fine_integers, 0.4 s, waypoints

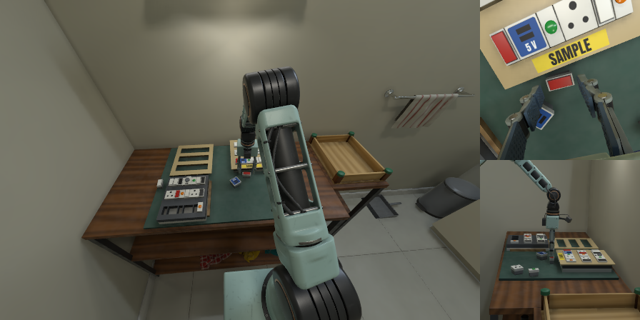R 567 51 78, 0 0 -100, -12 -99 0, 57. Base. Camera 1 129 709, 71 -5 -70, -8 -100 0
56704,5072,7768,31315,-1900,-25,5667,0,0,0

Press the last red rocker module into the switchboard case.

56903,5057,5968,31305,-1916,-44,5588,-25,23,0
